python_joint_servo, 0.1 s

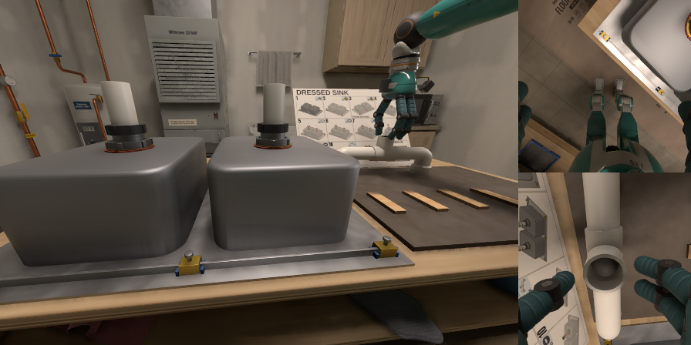R joints 113 124 -113 83 -76 84 23, 265 -686 134, 1 0 -100, -71 71 0, 52, tips 0 -35 146, 12 34 147, -12 34 147. L joints 122 46 -66 77 -68 111 -25, 468 71 349, 0 0 -100, 0 -100 0, 126, tips 0 75 145, 12 -74 147, -12 -74 147. Torso joints 466. Base. Head -46 20. Camera 172 -67 196, 65 -67 -34, -72 -70 0
right.servo_j([1.976, 2.166, -1.967, 1.447, -1.324, 1.458, 0.402])
right.gripper.move(0.052)
right.move_thumb(0.000, -0.035, 0.146)
right.move_index(0.012, 0.034, 0.147)
right.move_middle(-0.012, 0.034, 0.147)
left.servo_j([2.130, 0.796, -1.156, 1.346, -1.195, 1.929, -0.444])
left.gripper.move(0.126)
left.move_thumb(0.000, 0.075, 0.145)
left.move_index(0.012, -0.074, 0.147)
left.move_middle(-0.012, -0.074, 0.147)
torso.move(0.466)
base.move(0.000, 0.000, 0.000)
head.move(-0.800, 0.349)

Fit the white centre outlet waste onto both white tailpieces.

right.servo_j([1.962, 2.162, -1.992, 1.453, -1.314, 1.418, 0.403])
right.move_index(0.012, 0.033, 0.146)
